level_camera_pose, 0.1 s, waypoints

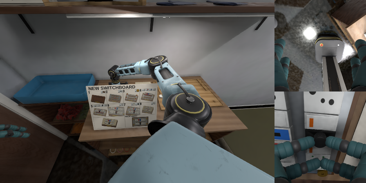R -169 568 520, -8 100 -1, 14 0 -99, 13, tips 19 -15 109, 19 14 109, -19 7 105, -19 -7 105. L -464 352 75, 0 100 0, 58 0 81, 112, tips 19 66 131, 19 -66 131, -19 -66 131, -19 66 131. Base. Head -54 46. Camera 624, 0 72 70, 100 0 0
R458642380492600499514500401013t500500500i500500500m500500500r500500500 L384588269500600500558500581112t500500500i500500500m500500500r500500500 B500500500 E500500

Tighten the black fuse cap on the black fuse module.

R458642381492600500496500400001t500506497i500491495m500499499r500501499 E501500
